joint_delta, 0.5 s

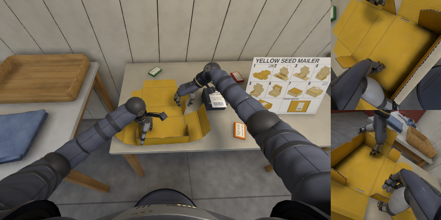R joints 52 15 -46 49 81 -80 -72, 587 -97 75, -12 0 -99, 0 100 0, 30, tips 15 21 125, 21 67 125, 4 66 126, -12 68 122, -28 69 109. L joints 29 23 -51 101 32 -95 37, 424 93 44, -47 12 -88, -85 21 48, 96, tips 16 8 124, 21 -106 124, 4 -105 125, -13 -107 121, -28 -103 103. Torso joints 765. Base. Head 0 55. Camera 119 0 686, 58 0 -82, 0 -100 0

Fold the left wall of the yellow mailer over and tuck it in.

R526470501404509484460489t501510499i500495499m500498500r500497500l500498500 L499496499478509502491500t499499499i500500500m499480495r500501500l500499499 B500500500
